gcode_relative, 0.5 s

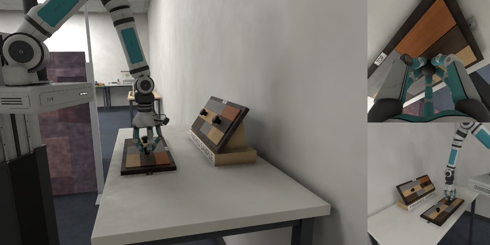R 394 182 61, -1 0 -100, -96 -28 1, 28, tips 0 -22 146, 21 -7 146, 13 18 146, -13 18 146, -21 -7 146. Base. Camera 723 -730 364, -18 96 -21, 98 18 -2

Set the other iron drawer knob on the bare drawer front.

G91 G1 X0.2 Y0.3 Z-1.9 A0.0 B0.0 C0.0 S12.8
M100 (thumb) 0.0 1.2 -0.2
M100 (index) 1.1 -0.9 1.0
M100 (middle) 0.3 1.2 1.1
M100 (little) -1.5 0.3 1.0
